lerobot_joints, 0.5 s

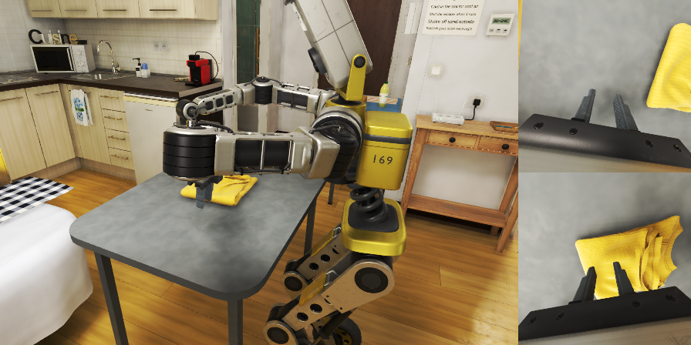R joints 97 10 -104 65 -77 87 -123, 514 -50 98, -8 -5 -100, -7 -100 6, 31. L joints 103 47 -107 122 -94 73 72, 391 147 97, 15 -7 -99, -7 -100 6, 34. Torso joints 341. Base. Camera 11 862 545, 27 -87 -41, -95 -30 2
{"right_j1.pos": 96.5, "right_j2.pos": 10.4, "right_j3.pos": -103.7, "right_j4.pos": 65.3, "right_j5.pos": -76.7, "right_j6.pos": 86.6, "right_j7.pos": -122.6, "right_grip.pos": 29, "left_j1.pos": 103.0, "left_j2.pos": 46.8, "left_j3.pos": -107.4, "left_j4.pos": 122.4, "left_j5.pos": -93.9, "left_j6.pos": 72.8, "left_j7.pos": 71.8, "left_grip.pos": 31, "t1.pos": 341.5, "forward.pos": 0.0, "left.pos": 0.0, "turn_left.pos": 0.0}

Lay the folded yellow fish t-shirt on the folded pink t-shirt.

{"right_j1.pos": 92.6, "right_j2.pos": -4.0, "right_j3.pos": -104.2, "right_j4.pos": 41.1, "right_j5.pos": -76.9, "right_j6.pos": 90.3, "right_j7.pos": -131.7, "right_grip.pos": 29, "left_j1.pos": 99.9, "left_j2.pos": 32.3, "left_j3.pos": -105.8, "left_j4.pos": 121.8, "left_j5.pos": -99.0, "left_j6.pos": 70.4, "left_j7.pos": 87.3, "left_grip.pos": 28, "t1.pos": 340.5, "forward.pos": 0.0, "left.pos": 0.0, "turn_left.pos": 0.0}
